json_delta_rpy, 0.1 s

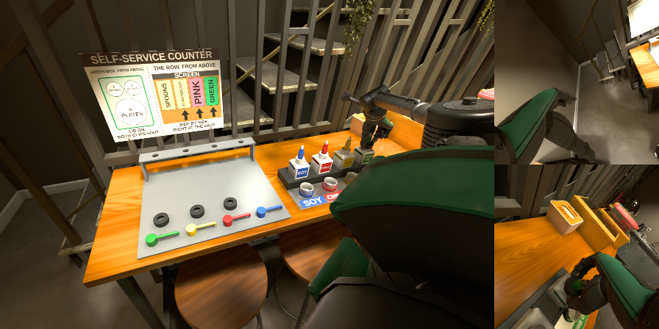R 239 -876 118, -1 -1 -100, -16 -99 1, 38, tips 13 19 124, 24 70 126, 6 72 125, -9 40 60, -21 40 54. L 327 375 537, 0 0 -100, -100 0 0, 96, tips 15 12 123, 21 -106 124, 4 -106 125, -13 -107 122, -28 -104 102. Base. Head -45 36. Camera 69 -62 524, 57 -57 -59, -71 -71 1

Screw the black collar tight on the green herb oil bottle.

{"right": {"position": {"x": -0.3, "y": -0.1, "z": -0.3}, "rotation": {"roll": 0.3, "pitch": 0.3, "yaw": 8.5}, "grip": 0.43, "thumb": {"thumb_x": 0.0, "thumb_y": -1.7, "thumb_z": 0.1}}}
